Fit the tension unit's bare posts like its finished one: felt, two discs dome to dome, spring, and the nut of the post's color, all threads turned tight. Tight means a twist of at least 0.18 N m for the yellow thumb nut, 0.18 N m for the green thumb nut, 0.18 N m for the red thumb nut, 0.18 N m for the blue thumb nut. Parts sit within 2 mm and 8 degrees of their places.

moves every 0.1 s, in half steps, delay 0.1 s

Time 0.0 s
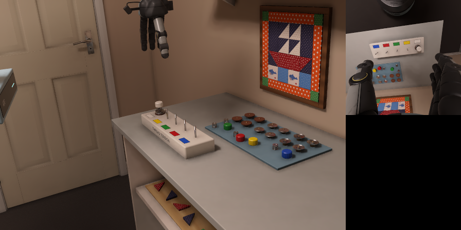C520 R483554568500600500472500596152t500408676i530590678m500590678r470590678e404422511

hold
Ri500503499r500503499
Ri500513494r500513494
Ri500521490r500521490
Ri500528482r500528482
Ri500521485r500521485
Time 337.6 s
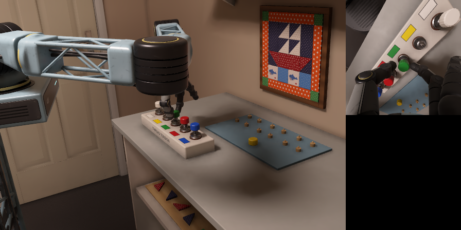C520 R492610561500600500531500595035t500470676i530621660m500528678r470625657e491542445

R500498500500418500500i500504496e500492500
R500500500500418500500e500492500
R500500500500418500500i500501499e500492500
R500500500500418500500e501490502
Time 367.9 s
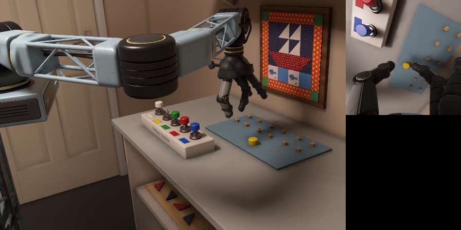C520 R546603532499600500562501579043t500466676i530625657m500532678r470625657e486539434

R552534473499460498500e501512504
R534552482499476498500e502522506
R516554490499490498500e498526501
R503546497e498526501
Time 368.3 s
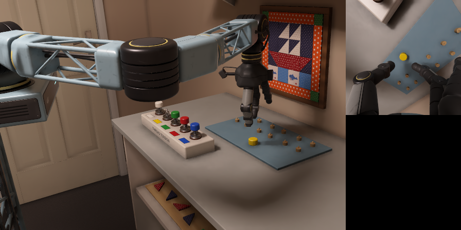C520 R556611527499600500540501592043t500466676i530625657m500532678r470625657e486543435

R500532500
R500522500
R500512500
R498506501
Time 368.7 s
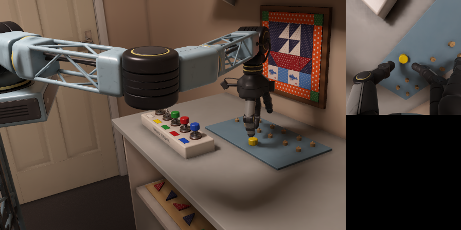C520 R556617526500600500540500592043t500466676i530625657m500532678r470625657e486546435

R498502501
hold
hold
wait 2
R501516502
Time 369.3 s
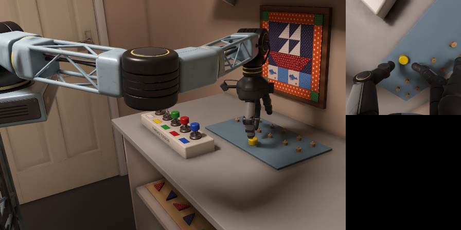C520 R556618526500600500540500592043t500466676i530625657m500532678r470625657e485546435

R499532503e499520503
R499536503e499524504
R498528501
R500520500
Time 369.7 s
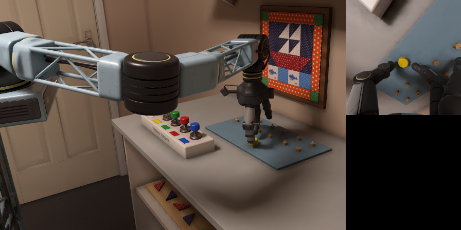C520 R556624527500600499540500592043t500466676i530625657m500532678r470625657e485550436

R500514500
R500508500
R500504500
R500502500
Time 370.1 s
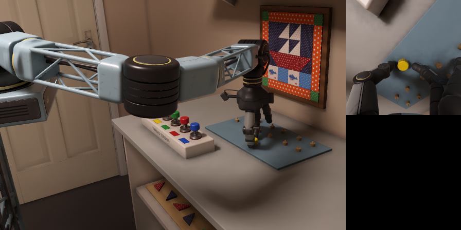C520 R556626527500600500540500592043t500466676i530625657m500532678r470625657e485551436

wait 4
Rt500503500m500498500
Rt500504500m500496500
hold
Rt500504500m500496500
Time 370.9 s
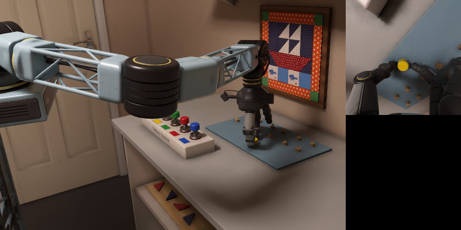C520 R556627527500600500540500592036t500469675i530625657m500529678r470625657e485551436

Rt500504500m500496500
Rt500504500
Rt500504500m500496500
Rt500504501m500496501
Rt500504501
Rt500499500m500499500
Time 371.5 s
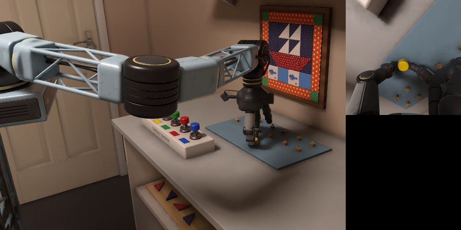C520 R556627527500600500540500592027t500474676i530625657m500524678r470625657e485551436

Rt500503499i500497502m500494498r500497502
Rt500506497i500493506m500488495r500493506
Rt500509497i500493506m500486495r500493506
Rt500509497i500492506r500492506
